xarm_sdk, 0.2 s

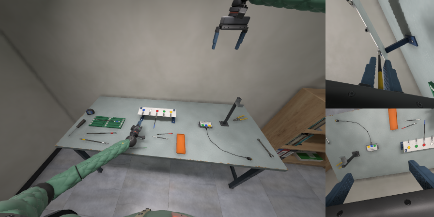R 801 -297 741, 0 0 -100, 0 100 0, 110. L 798 243 119, 99 -13 -6, 4 66 -75, 16. Camera 148 3 880, 74 3 -67, 4 -100 0
right.set_servo_cartesian([800.6, -297.2, 741.0, -180.0, -0.1, 179.9])
right.set_gripper_position(850)
left.set_servo_cartesian([798.3, 242.7, 119.0, -94.7, 41.0, -100.5])
left.set_gripper_position(126)

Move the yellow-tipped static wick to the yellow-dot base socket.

right.set_servo_cartesian([800.1, -296.7, 741.5, -180.0, 0.0, 179.9])
left.set_servo_cartesian([797.7, 242.3, 118.6, -97.5, 44.0, -103.9])
